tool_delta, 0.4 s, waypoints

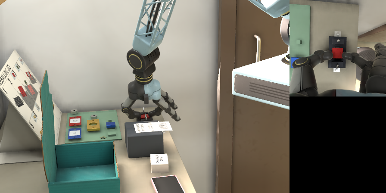R -17 612 1636, -1 91 41, 99 -4 10, 24, tips 0 -26 158, 30 113 166, 0 22 161, -30 113 166. Camera 642, -1 31 95, 100 3 0

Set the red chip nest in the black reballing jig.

R499501503500500499485t500501500i500500500m500497498r500500500
